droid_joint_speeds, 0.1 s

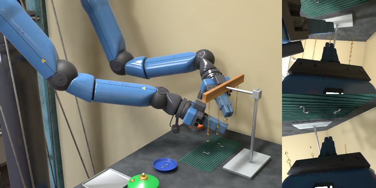R joints -42 28 52 -59 -25 66, 655 190 84, 88 29 -38, -32 95 0, 1. L joints 12 16 87 45 -67 -56, 668 193 141, 65 -53 -54, 63 77 0, 3. Torso joints 660. Camera 1055 -815 578, -55 77 -34, 82 58 -2

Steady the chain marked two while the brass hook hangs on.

[0.01, 0.01, -0.03, -0.02, 0.02, 0.02, 0.98, 0.00, 0.00, 0.00, 0.00, 0.00, 0.00, 0.95, 0.000]
